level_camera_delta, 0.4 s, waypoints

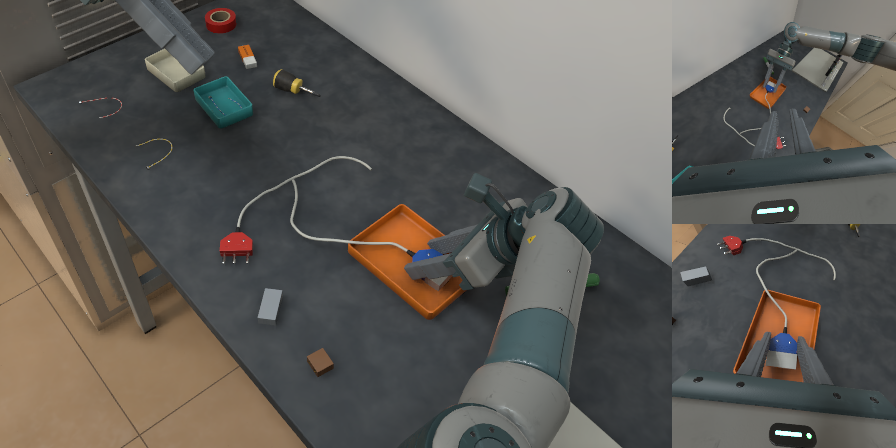R 132 804 611, -48 77 41, 65 -1 76, 47. L -168 514 697, 67 65 -36, -19 -32 -93, 22. Camera 829, 0 77 64, 100 0 0

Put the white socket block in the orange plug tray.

R500502500500500500490 L500500500
